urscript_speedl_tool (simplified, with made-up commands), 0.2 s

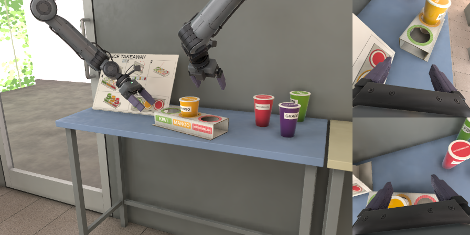R 125 240 1223, 33 75 58, 86 1 -50, 94. L -135 342 1334, 69 67 -27, -36 0 -93, 94. Base. Camera 411, -1 29 96, 100 3 0

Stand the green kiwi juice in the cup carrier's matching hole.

right: speedl(in_tool([0.114, 0.191, 0.102, 0.04, -0.05, -0.08]), a=5)
right: rq_move(0)
left: speedl(in_tool([0.000, 0.000, 0.000, 0.00, 0.00, 0.00]), a=5)
left: rq_move(0)
set_base([0.000, 0.000, 0.00])
